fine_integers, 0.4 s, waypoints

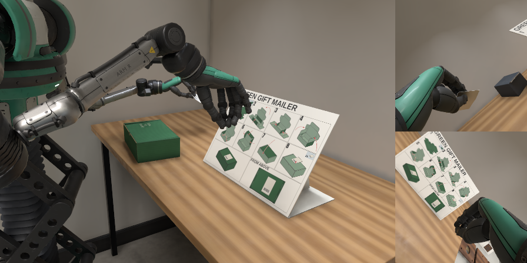R 498 -242 1063, 26 -9 -96, 81 56 17, 0, tips 14 42 124, 21 51 126, 5 50 125, -12 51 121, -27 87 109. L 533 471 968, 81 -7 -59, -58 6 -81, 0, tips 16 -41 123, 21 -52 125, 4 -53 124, -12 -48 121, -28 -50 109. Base. Camera 337 -885 1265, 15 93 -32, 99 -16 1
49839,-24163,106295,13542,25206,601,0,1444,4157,12354,2139,5111,12567,451,4992,12499,-1230,5099,12147,-2744,8694,10912,53283,47054,96812,-15806,17444,-8810,0,1564,-4101,12312,2136,-5203,12510,410,-5299,12418,-1237,-4787,12065,-2804,-5043,10916,0,0,0

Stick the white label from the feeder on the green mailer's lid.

49879,-24313,106241,13549,25204,621,0,1495,4415,12324,2140,4872,12516,410,4889,12496,-1233,5125,12153,-2742,8700,10910,53351,46855,96879,-15794,17449,-8796,0,1561,-4737,12094,2074,-4617,12287,399,-5091,12316,-1172,-4714,12039,-2798,-5037,10916,-7334,2501,1669
